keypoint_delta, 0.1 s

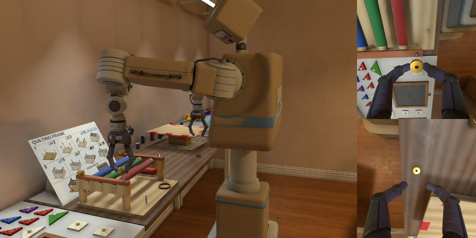R 104 405 1694, 0 100 0, -93 0 38, 39, tips 0 -28 146, 0 28 146. L -220 364 1013, 0 100 0, 93 0 -38, 22, tips 0 20 145, 0 -18 146. Base. Camera 548, -1 18 98, 100 3 0

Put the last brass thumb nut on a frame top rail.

R500532500497500506502500494t500500500i500500500 L500500501487499506514499495t500480492i500529487 B500500500
